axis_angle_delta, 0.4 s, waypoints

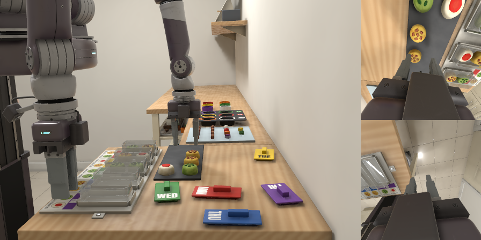R 225 -368 109, 0 0 -100, 0 -100 0, 28. L 398 118 67, 0 -1 -100, -100 0 0, 50. Base. Camera 487 -948 330, -9 98 -18, 100 9 -4

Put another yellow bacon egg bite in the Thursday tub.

right position: 0.0 0.0 0.0; rotation: 0.12 0.33 -0.94 0.4
left position: 1.9 1.3 -0.2; rotation: 0.81 -0.55 0.22 1.0
base: 0.1 0.0 0.0
